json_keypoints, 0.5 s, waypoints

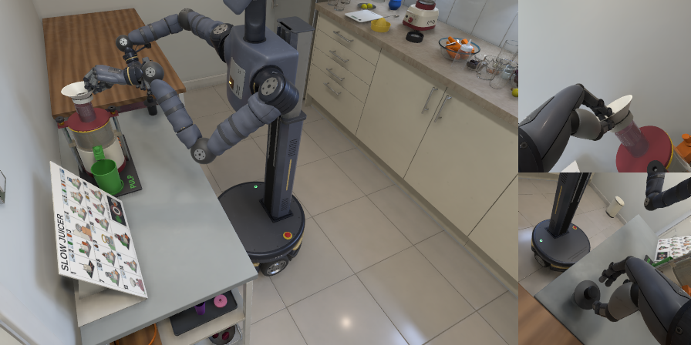R 386 -468 870, 0 0 -100, -26 97 0, 36, tips 15 21 124, 24 73 126, 6 72 125, -10 40 66, -21 39 59. L 602 -125 1106, 68 -22 -70, -66 22 -72, 0, tips 18 -37 124, 26 -48 125, 6 -52 124, -10 -43 56, -22 -42 51. Base. Camera 560 1033 1718, -34 -63 -69, -90 44 4
{"right": {"points": [386.5, -467.8, 990.2, 393.6, -495.2, 870.2, 379.2, -440.8, 870.1], "thumb": [15.0, 21.1, 124.3], "index": [23.7, 72.6, 125.7], "middle": [6.4, 72.2, 125.4], "ring": [-9.9, 40.4, 65.7], "little": [-21.4, 39.2, 59.4]}, "left": {"points": [519.9, -98.9, 1190.2, 595.0, -123.2, 1099.3, 608.2, -127.6, 1113.6], "thumb": [17.9, -37.3, 124.5], "index": [26.4, -48.2, 125.0], "middle": [6.1, -51.6, 123.8], "ring": [-9.9, -43.4, 55.5], "little": [-21.7, -41.6, 50.6]}, "base": [0.0, 0.0, 0.000]}

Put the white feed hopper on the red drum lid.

{"right": {"points": [386.7, -467.2, 990.3, 393.7, -494.4, 870.3, 379.4, -440.5, 870.2], "thumb": [15.1, 21.3, 124.8], "index": [23.7, 71.8, 125.2], "middle": [6.3, 72.4, 125.1], "ring": [-9.9, 40.4, 65.3], "little": [-21.5, 39.6, 59.1]}, "left": {"points": [517.0, -91.5, 1182.5, 595.8, -120.7, 1096.2, 608.3, -124.7, 1111.3], "thumb": [14.9, -64.3, 112.5], "index": [19.9, -36.2, 119.4], "middle": [5.1, -40.6, 117.8], "ring": [-10.3, -42.9, 55.6], "little": [-21.3, -41.6, 50.6]}, "base": [0.3, 0.0, 0.000]}
